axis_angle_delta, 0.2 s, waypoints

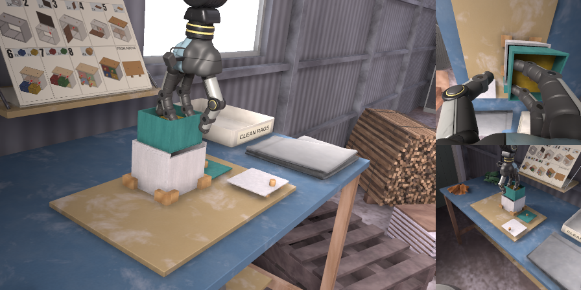R 781 183 999, 5 0 -100, 99 15 5, 110, tips 0 -43 176, 30 15 178, 0 91 178, -30 15 178. Camera 131 775 1246, 65 -69 -33, -70 -70 10

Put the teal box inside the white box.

position: -0.1 0.0 -1.9; rotation: 0.15 -0.99 -0.04 0.2; gripper: 12.6; thumb: 0.0 0.0 0.0; index: 0.0 -0.9 -0.3; middle: 0.0 1.6 -0.8; ring: 0.0 -0.8 -0.3
